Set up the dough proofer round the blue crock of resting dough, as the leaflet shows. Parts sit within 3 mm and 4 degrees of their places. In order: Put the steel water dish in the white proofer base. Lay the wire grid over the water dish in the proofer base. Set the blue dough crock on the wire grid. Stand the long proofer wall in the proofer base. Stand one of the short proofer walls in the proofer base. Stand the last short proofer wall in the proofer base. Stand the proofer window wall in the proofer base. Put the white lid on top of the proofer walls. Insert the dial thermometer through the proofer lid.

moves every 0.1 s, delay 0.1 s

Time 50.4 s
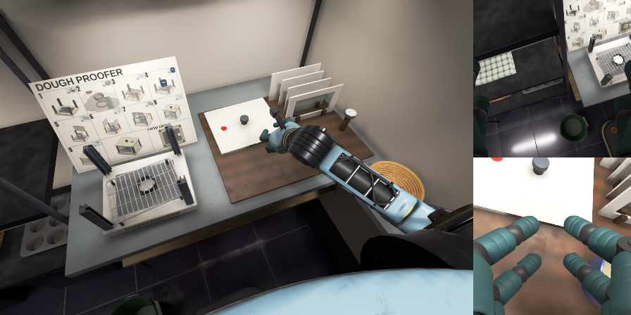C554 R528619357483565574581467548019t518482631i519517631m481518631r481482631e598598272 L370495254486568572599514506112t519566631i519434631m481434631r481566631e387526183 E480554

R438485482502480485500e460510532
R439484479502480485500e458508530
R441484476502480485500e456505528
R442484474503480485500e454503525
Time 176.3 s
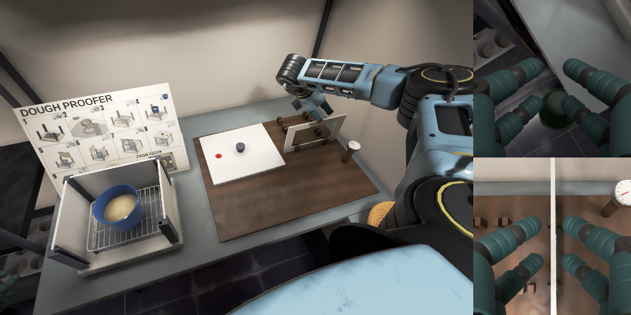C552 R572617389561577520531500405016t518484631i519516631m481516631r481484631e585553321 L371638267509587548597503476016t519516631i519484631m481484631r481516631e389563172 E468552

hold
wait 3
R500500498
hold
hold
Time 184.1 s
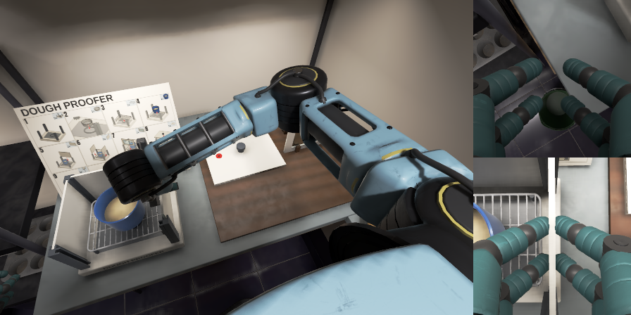C551 R454616321486587547596500530000t518493630i519508631m481508631r481493630e530556327 L372638267509587548597503476016t519516631i519484631m481484631r481516631e390563172 E468552

R502461500
R502456500
R501454500
R501456499
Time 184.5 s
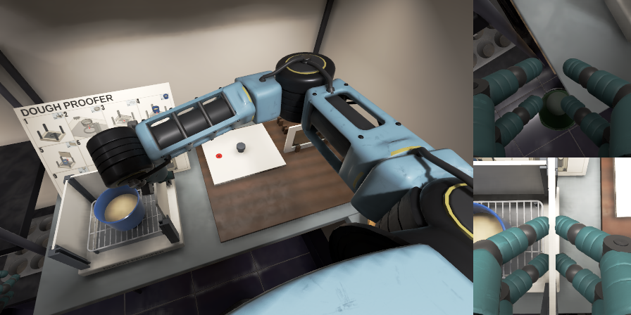C551 R454601321485587547595500530000t518493630i519508631m481508631r481493630e531549328 L372638267509587548597503476016t519516631i519484631m481484631r481516631e390563172 E468552

R502462499
R502468500
R502480500
R502489500
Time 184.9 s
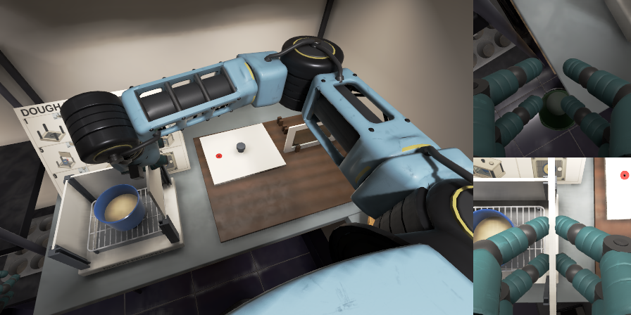C551 R454589321485587547596500530000t518493630i519508631m481508631r481493630e531544328 L372638267509587548597503476016t519516631i519484631m481484631r481516631e390563172 E468552

hold
hold
hold
R501504500500501500500
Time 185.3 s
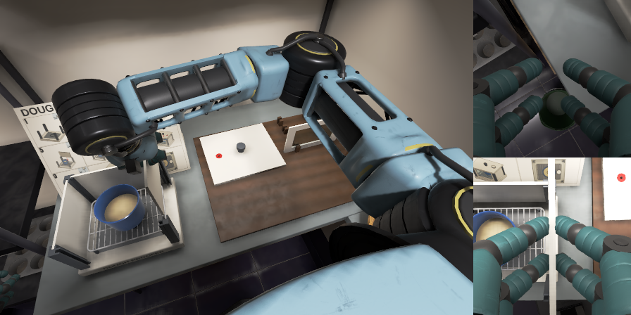C551 R454587321486587547596500530000t518493630i519508631m481508631r481493630e531543328 L372638267509587548597503476016t519516631i519484631m481484631r481516631e390563172 E468552

R501508500500501499500
R501511500
R502511499
R502511499
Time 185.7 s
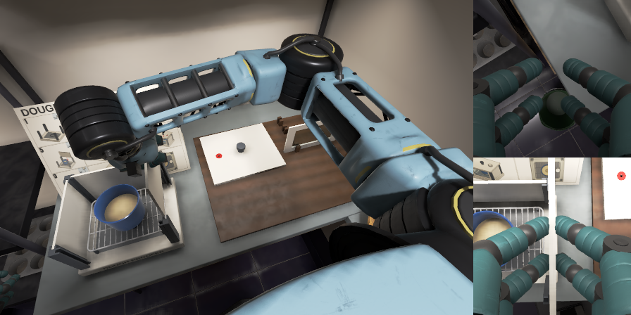C551 R454590321487587547596499529000t518493630i519508631m481508631r481493630e530545328 L372638267509587548597503476016t519516631i519484631m481484631r481516631e390563172 E468552

R502510499
R502507499
hold
hold
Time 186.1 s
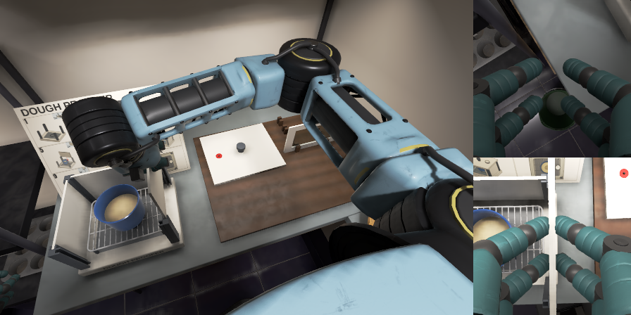C551 R454593321487587547596499529000t518493630i519508631m481508631r481493630e530546328 L372638267509587548597503476016t519516631i519484631m481484631r481516631e390563172 E468552

R502500500
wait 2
R502506500
R501514499
R501523499
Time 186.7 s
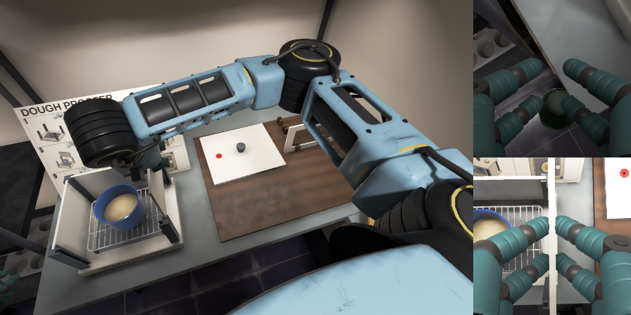C551 R454594321487587547596499529000t518493630i519508631m481508631r481493630e530546328 L372638267509587548597503476016t519516631i519484631m481484631r481516631e390563172 E468552

R501528499
R502532500
R502534499
R502534499
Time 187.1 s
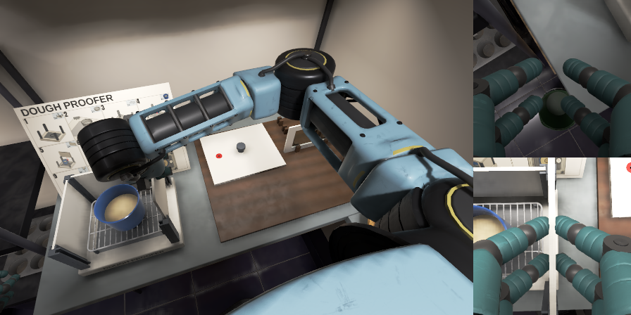C551 R454603321487587547596499529000t518493630i519508631m481508631r481493630e530550328 L372638267509587548597503476016t519516631i519484631m481484631r481516631e390563172 E468552

R502534499
R502530499
R502527499
R502522500
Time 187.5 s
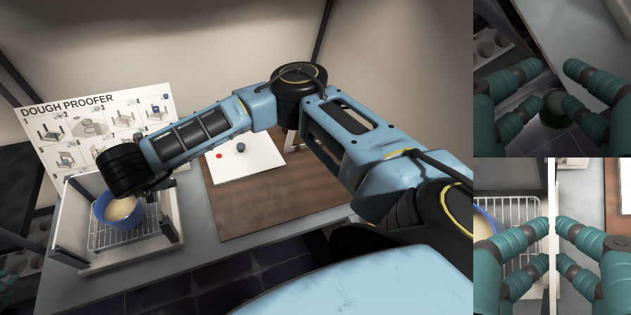C551 R454614321487587547596499529000t518493630i519508631m481508631r481493630e530556327 L372638267509587548597503476016t519516631i519484631m481484631r481516631e390563172 E468552

R502519500
R502514500
R502511499
R502506499
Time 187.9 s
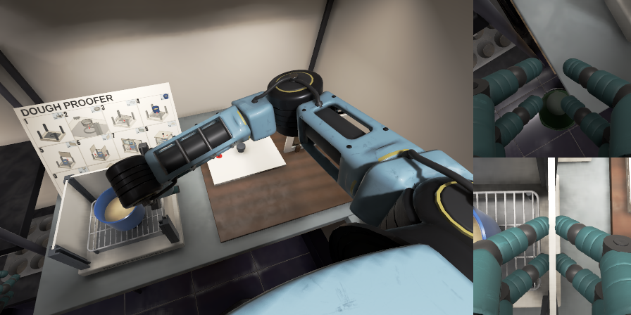C551 R454622321487587547596499529000t518493630i519508631m481508631r481493630e529559326 L372638267509587548597503476016t519516631i519484631m481484631r481516631e390563172 E468552

Rt500516491m500474483
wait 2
R501500500t500509496i500485493m500486493r500514493
Rt500501500i500501500m500501500r500501500
Rt500498500i500502500m500502500r500498500
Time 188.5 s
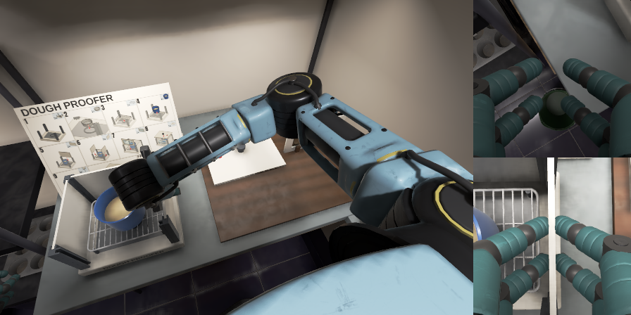C551 R454623321487587547596499529000t518492631i519508631m481509631r481492631e529560326 L372638267509587548597503476016t519516631i519484631m481484631r481516631e390563172 E468552

Rt500496500i500504500m500504500r500496500
Rt500493500i500507500m500506500r500493500
Rt500493500i500507499m500506500r500493500
Rt500496500i500504499m500504500r500496500
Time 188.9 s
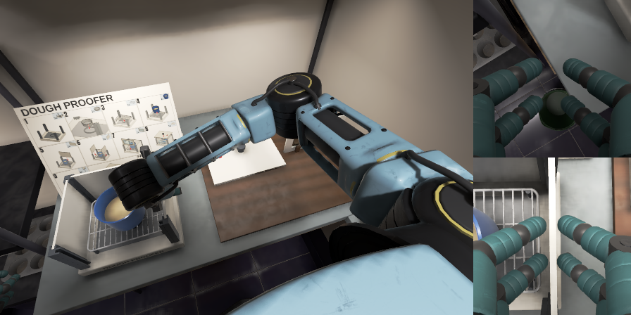C551 R454623321487587547596499529011t518486631i519514632m481513631r481487631e529560326 L372638267509587548597503476016t519516631i519484631m481484631r481516631e390563172 E468552

Ri500501500
R502493499
R502482499
R503474502
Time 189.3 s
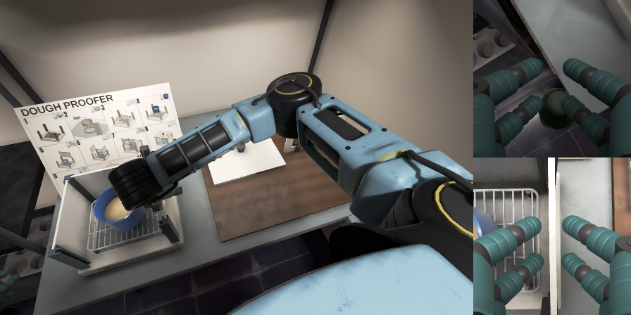C551 R454622321487587547596499529016t518484631i519516631m481516631r481484631e529560326 L372638267509587548597503476016t519516631i519484631m481484631r481516631e390563172 E468552

R505471505500502501500
R512477514501505500500
R520485527501510500500
R530493539502514500500
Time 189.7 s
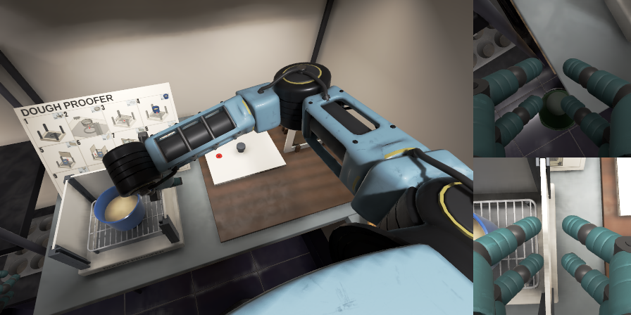C551 R457613325489587548597499524016t518484631i519516631m481516631r481484631e533555328 L372638267509587549597503476016t519516631i519484631m481484631r481516631e390563172 E468552

R537497548502518501500
R543498551503520501500
R546498552503522500500
R548498550503522500500
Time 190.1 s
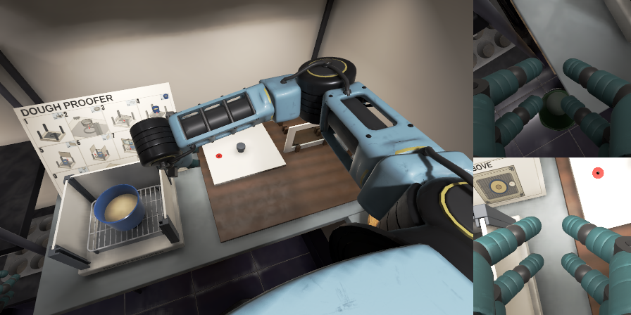C551 R468613339498586551600500505016t518484631i519516631m481516631r481484631e541554330 L372638267509587548597503476016t519516631i519484631m481484631r481516631e390563172 E468552

R550499549503523499500
R553499547503523499500
R555499545503523499500
R557499543503523499500
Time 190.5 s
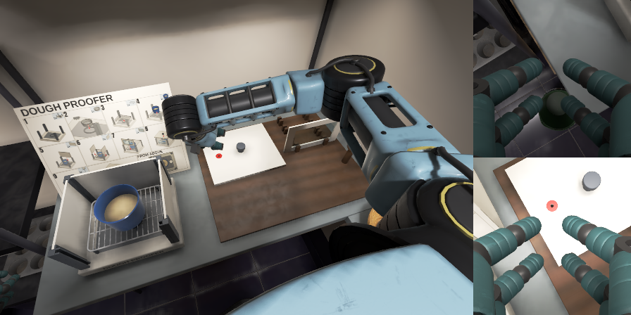C551 R487612358514584552597499476016t518484631i519516631m481516631r481484631e556554330 L372638267509587548597503476016t519516631i519484631m481484631r481516631e390563172 E468552

R558499541503523499500
R560499538503523499500
R562498535503523499500
R563498532503523498500e524494495
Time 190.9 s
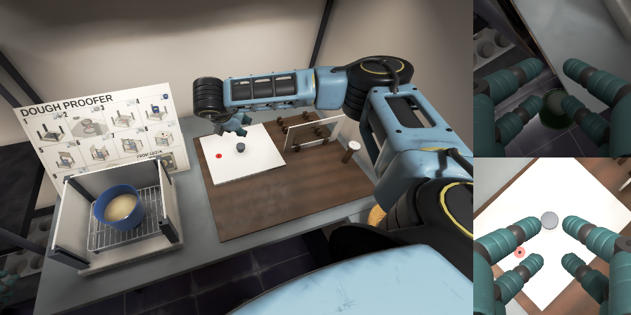C551 R507612371528582549587500451016t518484631i519516631m481516631r481484631e566553329 L372638267509587548597503476016t519516631i519484631m481484631r481516631e389563172 E468552

R565499529503524498500e524494494
R565499527502523498500e523498493
R566499524502523498500e523500492
R568499521502523498500e521500492
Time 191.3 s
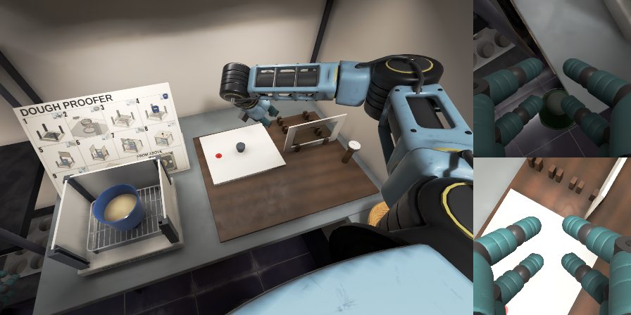C551 R526612380540581543573500432016t518484631i519516631m481516631r481484631e572552327 L372638267509587548597503476016t519516631i519484631m481484631r481516631e389563172 E468552

R569498518502523498500e520499492
R569498516502522497500e520498491
R569499513502522497500
R567500511502521497500
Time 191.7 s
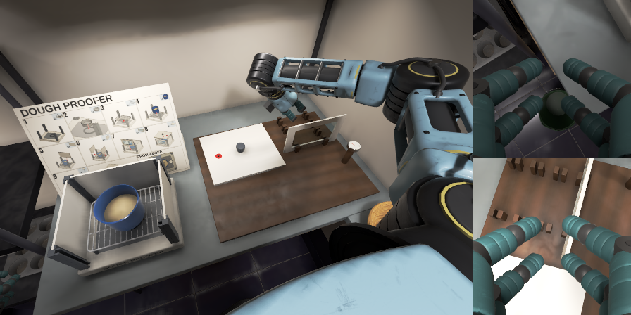C551 R552611387554579530550500413016t518484631i519516631m481516631r481484631e581551323 L371638267509587548597503476016t519516631i519484631m481484631r481516631e389563172 E468552

R564501508502519498500
R552506505501515498500
R534515502501510498500
R518517500
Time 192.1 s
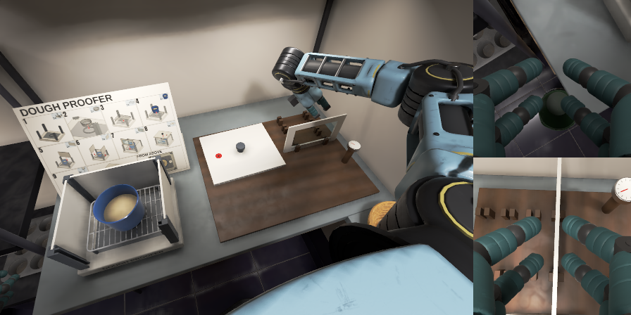C551 R570613389560577520532500405016t518484631i519516631m481516631r481484631e585552321 L371637267509587548597503476016t519516631i519484631m481484631r481516631e389563172 E468552

R507512499
R502505499
hold
hold
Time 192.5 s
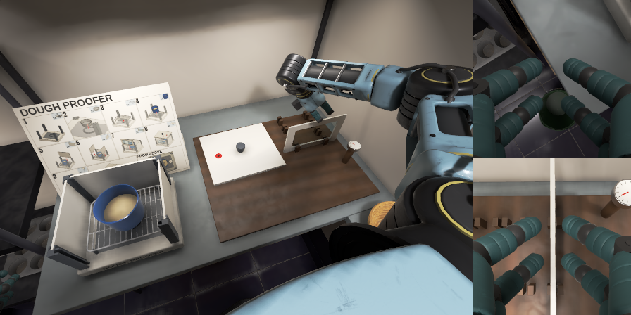C551 R572617389561577520531500405016t518484631i519516631m481516631r481484631e585553321 L371638267509587548597503476016t519516631i519484631m481484631r481516631e389563172 E468552

hold
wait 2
R499500499
R499500498
hold
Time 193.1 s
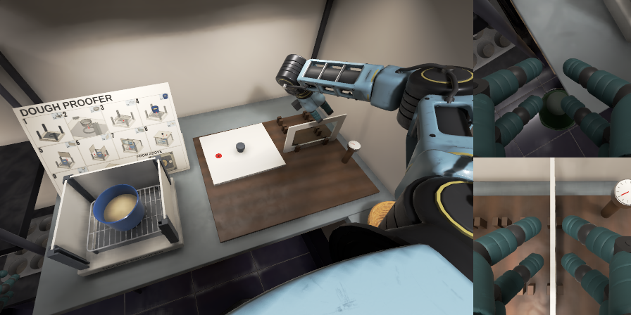C551 R572617389561577520531500405016t518484631i519516631m481516631r481484631e585553321 L371638267509587548597503476016t519516631i519484631m481484631r481516631e389563172 E468552

hold
hold
R500507499
R500514499
R500519499
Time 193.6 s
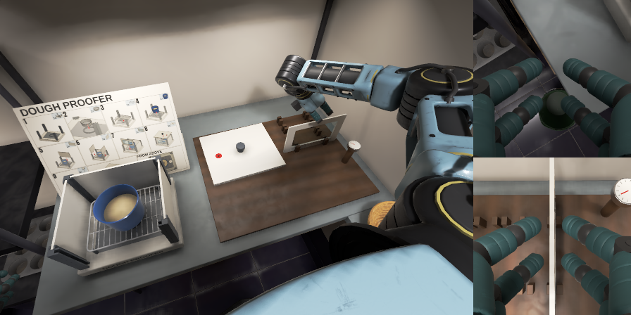C551 R572618389561577520531500405016t518484631i519516631m481516631r481484631e584554321 L371638267509587548597503476016t519516631i519484631m481484631r481516631e389563172 E468552

R500520499500501501500
R500519499
R501517499
R501514498
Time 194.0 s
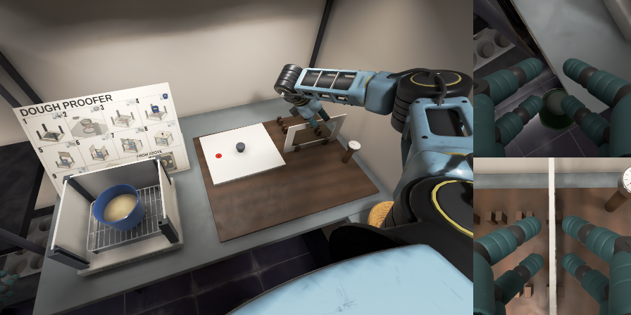C552 R572625389561577519530500405016t518484631i519516631m481516631r481484631e583556322 L371638267509587548597503476016t519516631i519484631m481484631r481516631e389563172 E468552

R501511498
R500506499
R500503499
hold
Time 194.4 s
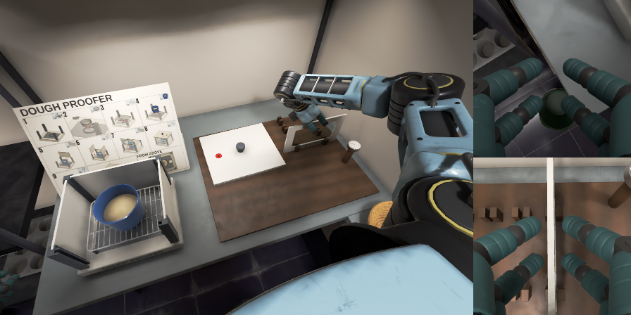C551 R572628389561577519530500405016t518484631i519516631m481516631r481484631e582557322 L371638267509587548597503476016t519516631i519484631m481484631r481516631e389563172 E468552

hold
hold
Rt500504500i500494500m500495500r500504500
hold
Rt500504500i500494499r500504500
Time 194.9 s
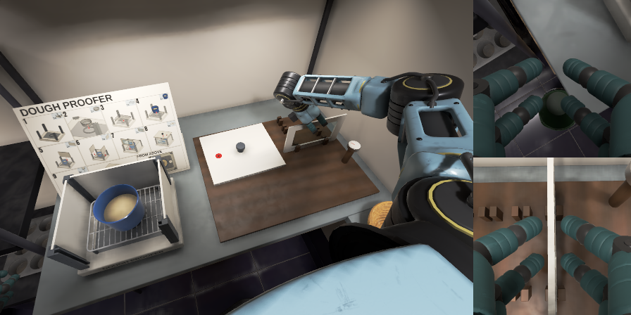C551 R572629389561577519530500405009t518487631i519512631m481513631r481487631e582557322 L371638267509587548597503476016t519516631i519484631m481484631r481516631e389563172 E468552

Rt500504500i500494499m500495500r500504500
Rt500504500i500495500m500495500r500504500
Rt500504500i500496500m500495500r500504500
Rt500499500i500501500m500501500r500504500
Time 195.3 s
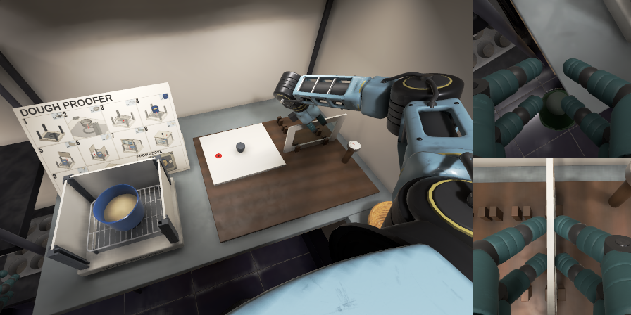C551 R572628389561577519530500405002t518490631i519508632m481509632r481490631e582557322 L371638267509587548597503476016t519516631i519484631m481484631r481516631e389563172 E468552

Rt500506497i500490495m500490495r500509496
Rt500513494i500479489m500479489r500519490
Rt500518491i500472483m500472483r500526484
R501493499
R501482499m500474484
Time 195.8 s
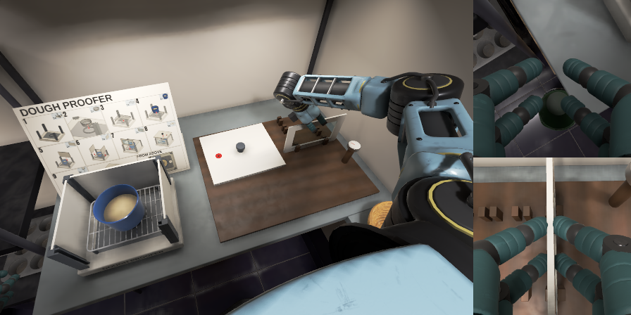C552 R572629389561577519530500405000t518491630i519506631m481508631r481492631e582557322 L371638267509587548597503476016t519516631i519484631m481484631r481516631e389563172 E468552

R500471499
R499466499500499500500
R492468498500496500500
R479474498500491500500
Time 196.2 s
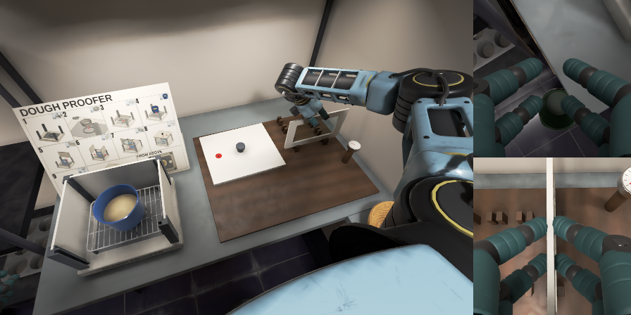C552 R571620389561577519531500405000t518491630i519506630m481507630r481492631e585554321 L371638267509587548597503476016t519516631i519484631m481484631r481516631e389563172 E468552

R464481498500486500500
R452484497500481499500
R446486495500478499500e488493507
R443486493500476500500
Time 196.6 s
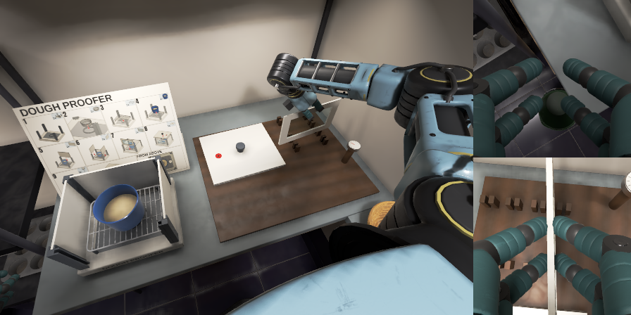C552 R561614389557577528543500410000t518491630i519506630m481507630r481492631e583553322 L371638267509587548597503476016t519516631i519484631m481484631r481516631e389563172 E468552

R444485491500476500500
R445486490500476500500
R447486488500476500500
R448486486500476501500
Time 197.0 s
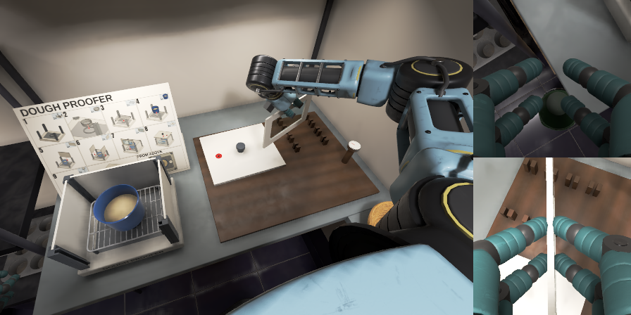C551 R542609387548577542567500425000t518491630i519506630m481507630r481492631e580551324 L372638267509587548597503476016t519516631i519484631m481484631r481516631e389563172 E468552

R449485484500475501500
R450486482500475501500
R452486480500475500500
R454486479500476500500
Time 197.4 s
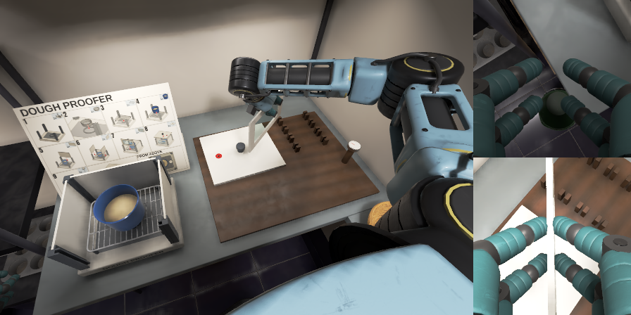C552 R522604382532577556587500451000t518491630i519506630m481507630r481492631e576550326 L372638267509587548597503476016t519516631i519484631m481484631r481516631e389563172 E468552

R456485477500476500500
R457485476500476501500
R458486474500475501500
R460486472500475500500e492493503
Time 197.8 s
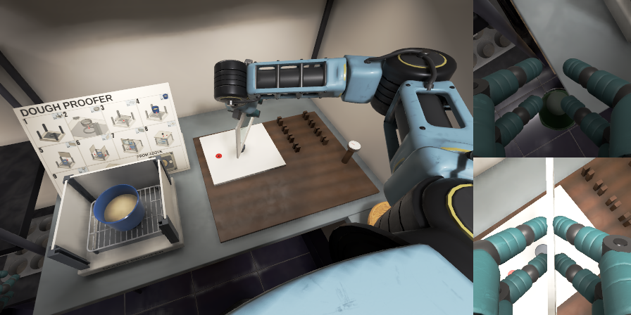C551 R506600374515577562597500477000t518491630i519506630m481507630r481492631e573548327 L372638267509587548597503476016t519516631i519484631m481484631r481516631e389563172 E468552

R462486470500475500500e492493504
R463486468500476500500e493492502
R464486465499476500500
R465486464499476500500
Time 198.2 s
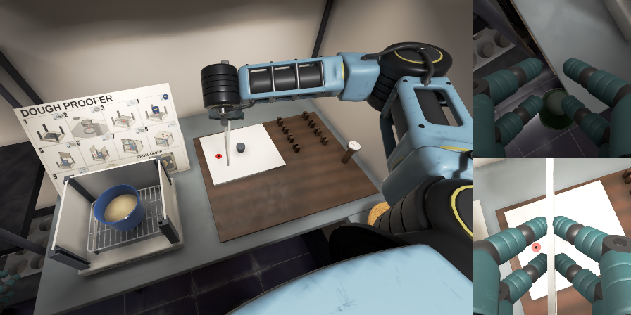C551 R494596366499577564600500502000t518491630i519506630m481507630r481492631e571547328 L372638267509587548597503476016t519516631i519484631m481484631r481516631e389563172 E468552

R466485463500475501500
R468486462500475501500
R469486462500475501500
R469486464500475500500
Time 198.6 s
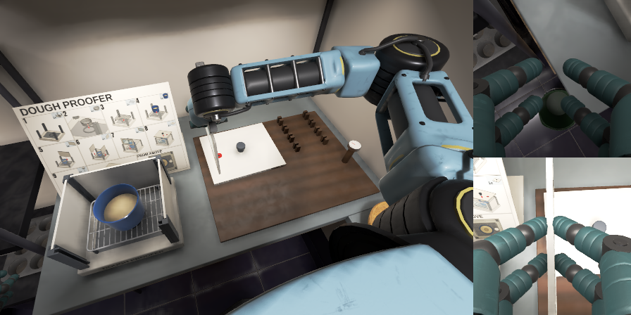C551 R480590352478577560594500534000t518491630i519506630m481507630r481492631e568544329 L372637267509587548597503476016t519516631i519484631m481484631r481516631e389562172 E468552

R468486468500475500500
R468487473499476500500
R467487475499476501500
R468488476499476501500e487494502
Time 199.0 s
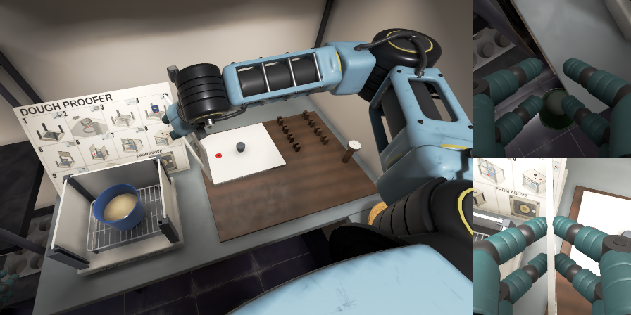C551 R470586342464577553583499556000t518491630i519506630m481507630r481492631e565543329 L372637267509587548597503476016t519516631i519484631m481484631r481516631e389562172 E468552

R469490476500475501500e488495502
R470491475500475501500e488496502
R472494473500475500500e487499502
R473495472500475500500r500526483e485498501
